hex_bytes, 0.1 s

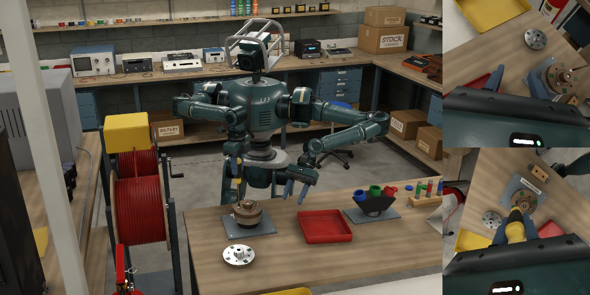R 36 709 1357, 1 100 0, 56 0 83, 29. L 232 802 1295, -43 71 -56, -79 0 61, 50. Base. Camera 962, -1 42 91, 100 3 0

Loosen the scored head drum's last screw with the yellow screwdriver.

803803807807800AB3FFF8008008008008008008B4800800800
